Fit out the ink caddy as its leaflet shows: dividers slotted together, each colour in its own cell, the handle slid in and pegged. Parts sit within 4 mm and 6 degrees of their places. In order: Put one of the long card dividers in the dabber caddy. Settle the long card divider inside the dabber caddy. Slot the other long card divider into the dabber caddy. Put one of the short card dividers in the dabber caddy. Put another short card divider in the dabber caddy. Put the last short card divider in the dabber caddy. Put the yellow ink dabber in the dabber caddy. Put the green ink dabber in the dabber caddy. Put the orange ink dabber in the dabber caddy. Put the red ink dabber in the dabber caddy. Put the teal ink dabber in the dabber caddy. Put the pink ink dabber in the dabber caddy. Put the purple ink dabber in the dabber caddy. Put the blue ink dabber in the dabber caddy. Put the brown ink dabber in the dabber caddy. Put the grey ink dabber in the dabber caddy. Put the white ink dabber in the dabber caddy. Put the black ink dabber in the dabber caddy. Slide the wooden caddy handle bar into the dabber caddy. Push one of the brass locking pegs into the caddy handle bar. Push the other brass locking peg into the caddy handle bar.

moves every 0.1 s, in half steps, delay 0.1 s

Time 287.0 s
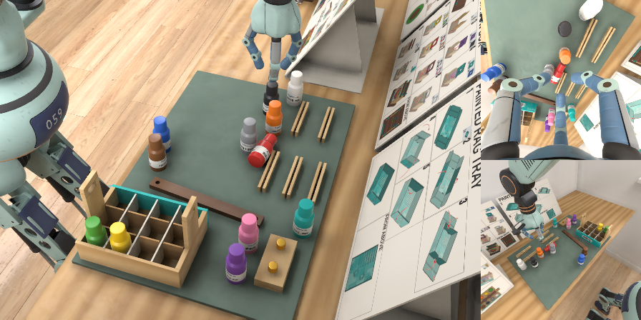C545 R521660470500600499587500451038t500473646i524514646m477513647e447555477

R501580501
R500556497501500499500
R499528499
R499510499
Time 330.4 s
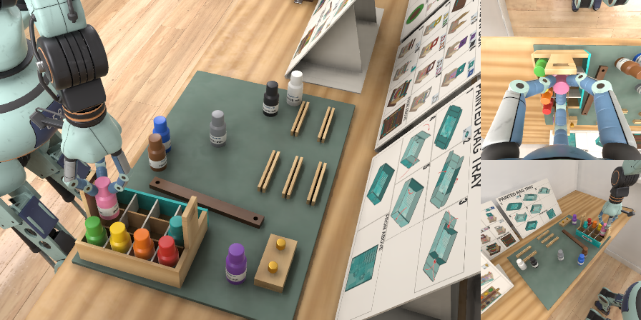C545 R445669402498600500574501567020t500483646i516509646m484509646e416541449

R499554499
R499552501
R499538501t500508497i489494495m511493495
R499522501500500500500t500503499i496498499m504498499
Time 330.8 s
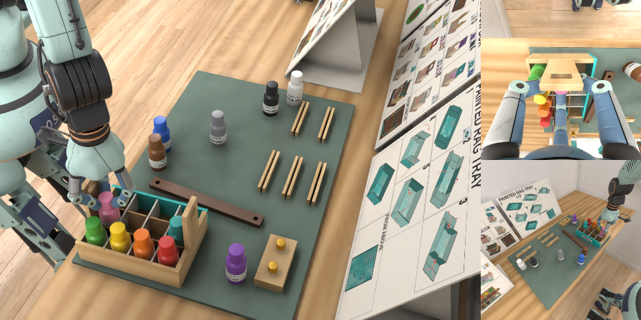C545 R445679402498600500574501567020t500483646i516509646m484509646e421545444

Rt500499500i501500500m499501500
R499502501t500497500i503501500m498502500
Rt500496500i503502500m497502500
hold
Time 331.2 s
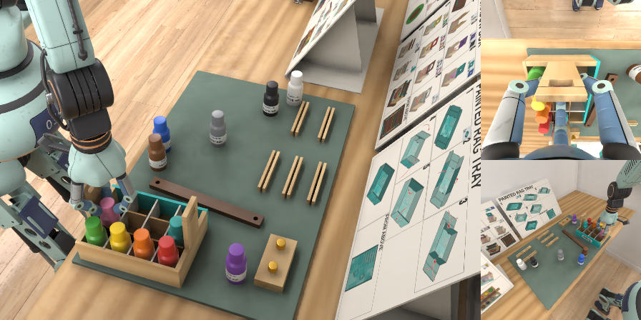C545 R445681402498600500574501567025t500481646i518510646m482511646e421546443

Rt500498500i502501500m499500500
hold
R500490500
R500476500t500499500
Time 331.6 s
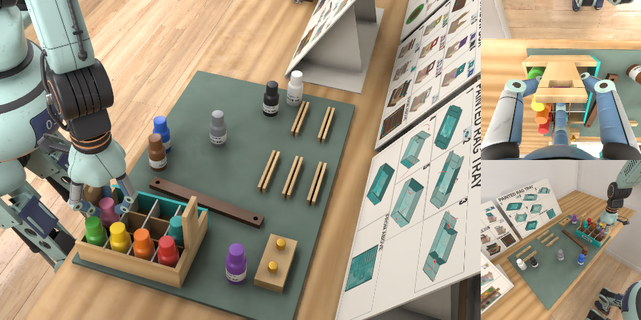C545 R445681402498600500574501567029t500478646i519512646m480511646e421546444

R504450499t500495500i504501500m498502500
R513424496t500494500m497502500
R533418488500502500500
R557428476500504500500t500499500
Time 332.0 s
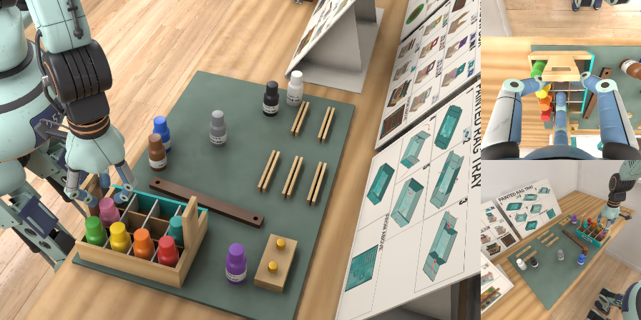C545 R447668401498600500574501567036t500473646i522513646m478513646e416540450

R577450469
R590472465501502499500
R596488462501504499500
R598496461
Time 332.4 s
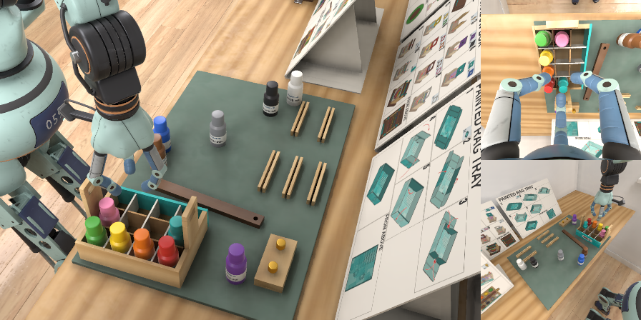C545 R461659395498600500576501565037t500473646i523513646m477513646e420543449

R596502462499502499500
R596504462
R593514462500502497500
R590528465500504497500
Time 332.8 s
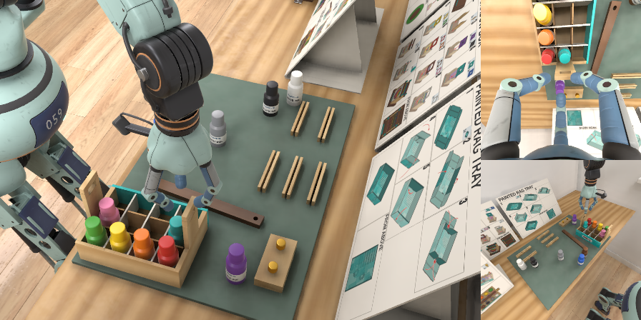C545 R485658386498600500577501564037t500473646i523513646m477513646e434557439

R576548470
R557568476497504497500
R536568486
R516552493
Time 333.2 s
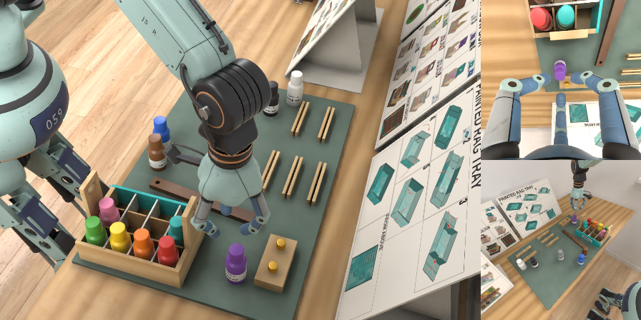C545 R500670380499600500579501561037t500473646i523513646m477513646e444573433

R503530497
R499512499
hold
hold
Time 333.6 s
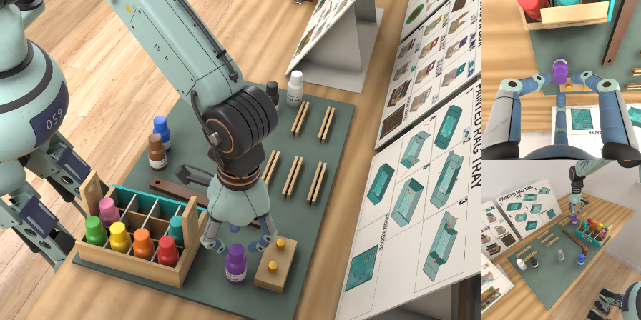C545 R502676379500600500579501561037t500473646i523513646m477513646e445574432

R500500500
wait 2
R499514499
R497528497t500503500i497499500m503498500
R497530497i496498499m504497498
